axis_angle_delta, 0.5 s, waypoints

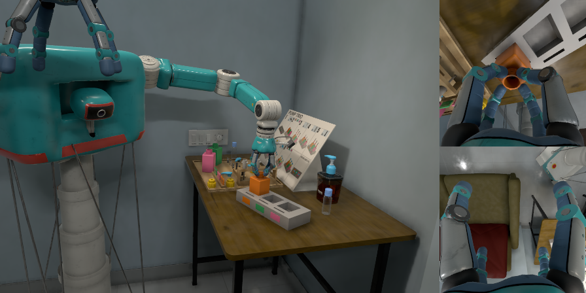R 513 -319 1215, 0 0 -100, 0 100 0, 126, tips 0 -73 123, 72 0 123, 0 72 123, -72 0 123. L 485 379 869, -4 1 -100, 96 -29 -4, 26, tips 0 17 122, 18 0 122, 0 -23 124, -21 0 123. Base. Camera 895 -562 1222, -51 82 -26, 84 53 3

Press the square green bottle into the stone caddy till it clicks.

right position: 0.0 0.0 0.0
left position: -6.2 4.4 4.5; gripper: 5.2; thumb: 0.0 1.6 0.0; index: 1.4 0.0 0.1; middle: 0.0 -1.0 -0.1; ring: -1.2 0.0 -0.1
base: 0.0 0.0 0.0
